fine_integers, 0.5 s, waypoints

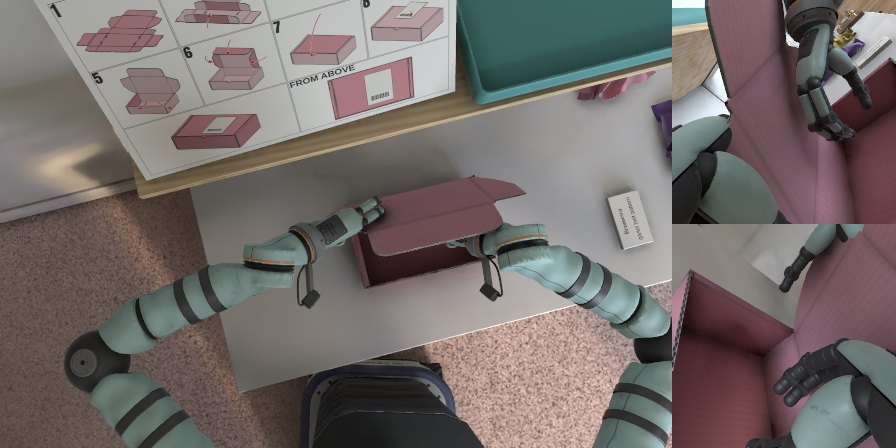R 536 -38 83, 8 11 -99, 36 92 13, 39, tips 13 14 104, 18 66 105, 4 65 105. L 545 84 126, 24 -32 -92, -53 75 -39, 70, tips 13 4 104, 18 -81 105, 3 -75 105. Base. Camera 438 121 1184, 9 0 -100, 3 -100 0
53569,-3776,8328,5761,30269,1915,3933,1295,1351,10416,1756,6557,10486,360,6531,10537,54521,8447,12641,-9010,28135,-5735,6962,1267,430,10392,1835,-8124,10479,309,-7459,10544,0,0,0

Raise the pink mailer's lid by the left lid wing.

55610,-11113,11128,6799,31016,5900,3936,1306,1330,10417,1753,6578,10488,363,6507,10474,52486,3378,10841,-10399,27471,-3259,0,1575,-4241,9734,1639,-4802,10195,369,-5466,10262,6,1,-2
